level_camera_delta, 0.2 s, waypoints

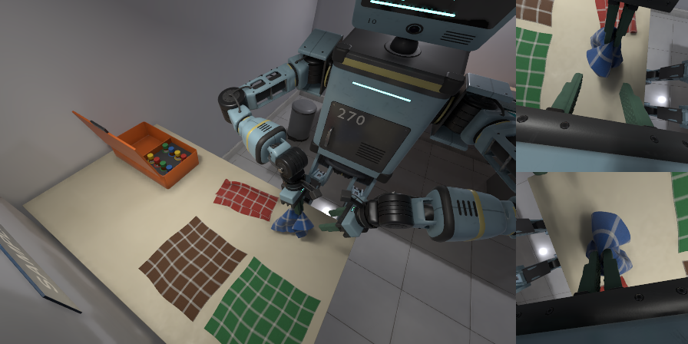R 177 672 440, 27 95 -13, -60 6 -80, 7. L 251 622 372, -45 82 35, 62 0 79, 54. Base. Camera 831, 4 74 67, 100 -6 0

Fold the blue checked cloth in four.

R499500500500500500499 L500500500500500500500
